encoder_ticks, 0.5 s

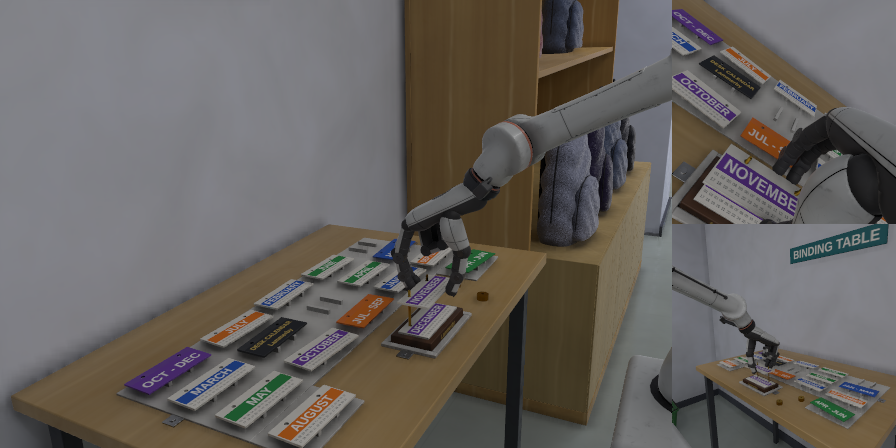R joints 3 -16 132 -2 31 -13, 519 8 86, 0 4 -100, 100 -3 0, 54, tips 22 29 177, 33 104 178, 9 104 178, -14 61 79, -31 59 72. Torso joints 376. Base. Camera 137 1026 542, 47 -83 -30, -88 -48 -5
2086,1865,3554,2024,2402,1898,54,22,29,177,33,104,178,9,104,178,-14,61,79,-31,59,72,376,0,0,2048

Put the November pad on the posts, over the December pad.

2087,1895,3590,2063,2324,1898,39,22,36,175,34,101,177,9,102,177,-14,61,79,-30,59,73,376,0,0,2048
